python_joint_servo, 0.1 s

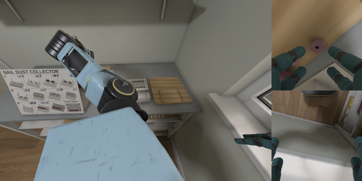R joints 108 22 -87 99 108 -97 -12, 411 -22 275, 0 0 -100, 0 100 0, 112, tips 19 -66 131, 19 66 131, -19 66 131, -19 -66 131. L joints 61 128 -121 65 126 -62 39, -99 710 54, -19 -9 -98, 46 -89 0, 34, tips 19 25 131, 19 -25 131, -19 -25 131, -19 25 131. Torso joints 700. Base. Head 72 49. Camera 75 77 577, 20 63 -75, 95 -30 0
right.servo_j([1.881, 0.385, -1.518, 1.721, 1.883, -1.691, -0.208])
right.gripper.move(0.112)
right.move_thumb(0.019, -0.066, 0.131)
right.move_index(0.019, 0.066, 0.131)
right.move_middle(-0.019, 0.066, 0.131)
right.move_ring(-0.019, -0.066, 0.131)
left.servo_j([1.057, 2.229, -2.105, 1.129, 2.202, -1.079, 0.689])
left.gripper.move(0.034)
left.move_thumb(0.019, 0.025, 0.131)
left.move_index(0.019, -0.025, 0.131)
left.move_middle(-0.019, -0.025, 0.131)
left.move_ring(-0.019, 0.025, 0.131)
torso.move(0.700)
base.move(0.000, 0.000, 0.000)
head.move(1.262, 0.851)

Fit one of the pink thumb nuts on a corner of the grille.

right.servo_j([1.881, 0.384, -1.518, 1.720, 1.883, -1.691, -0.207])
left.servo_j([1.066, 2.226, -2.119, 1.129, 2.201, -1.071, 0.687])
